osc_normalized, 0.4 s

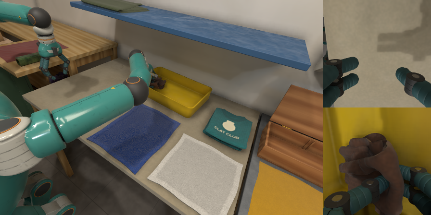R 785 -132 842, 60 -4 -80, -80 4 -60, 4, tips 0 7 141, 12 28 146, -12 28 146. L 406 149 935, 0 -1 -100, 100 1 0, 46, tips 0 32 145, 12 -31 146, -12 -31 147. Base. Camera 71 -613 1342, 68 38 -62, 55 -83 10

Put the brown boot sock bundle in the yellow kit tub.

[-0.021, -0.001, -0.010, 0.007, 0.028, 0.000, 1.00, 0.000, 0.000, 0.000, 0.000, 0.000, 0.000, 0.000, 0.000, 0.000, 0.000, 0.000, 0.000, 0.000, 0.000, 0.000, 0.27, 0.000, 0.000, 0.000, 0.000, 0.000, 0.000, 0.000, 0.000, 0.000, 0.000, 0.000, 0.000]
